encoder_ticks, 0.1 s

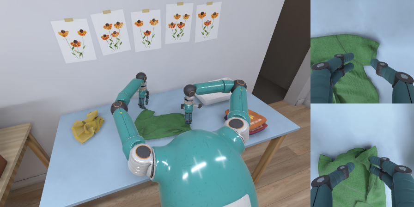R joints 117 70 -67 128 102 -92 -78, 408 -137 80, 1 0 -100, -96 29 -1, 31, tips 0 -24 145, 12 23 147, -12 24 146. L joints 124 41 -73 57 -86 97 2, 651 93 93, 0 -1 -100, 74 -67 1, 33, tips 0 25 145, 12 -24 146, -12 -25 147. Torso joints 322. Base. Camera -316 264 843, 77 -20 -60, -30 -95 -6
3382,2843,1286,3499,3207,996,1161,31,0,-24,145,12,23,147,-12,24,146,3461,2513,1216,2696,1072,3149,2067,33,0,25,145,12,-24,146,-12,-25,147,322,0,0,2048

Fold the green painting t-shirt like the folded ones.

3371,2839,1289,3542,3198,1005,1151,30,0,-24,145,12,23,147,-12,24,147,3461,2512,1216,2696,1072,3149,2068,32,0,26,146,12,-25,146,-12,-24,147,322,0,0,2048
